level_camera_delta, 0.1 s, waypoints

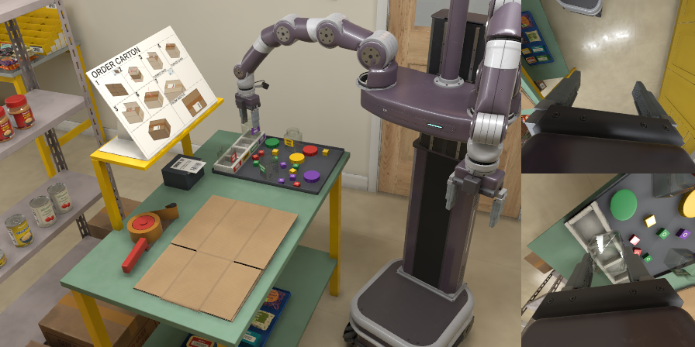R -117 955 1801, 1 100 -2, 70 -2 -72, 57. L 440 776 939, 0 100 0, 72 0 -70, 94. Base. Camera 1080, -4 56 83, 100 8 0

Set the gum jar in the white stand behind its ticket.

R502501553501460501490 L501500500 B500500500
